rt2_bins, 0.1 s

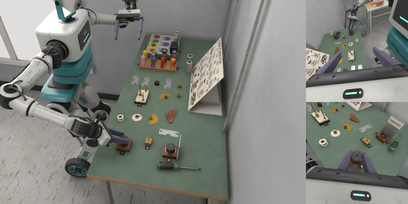R 428 -490 66, 56 43 -71, 60 -80 -1, 42. L 373 61 305, -1 -81 -59, -99 9 -11, 128. Base. Camera 631 -1267 1014, -6 74 -67, 100 9 1

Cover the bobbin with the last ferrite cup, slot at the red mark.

0 128 128 126 128 128 128 183 128 128 128 128 128 128 0 128 128 128
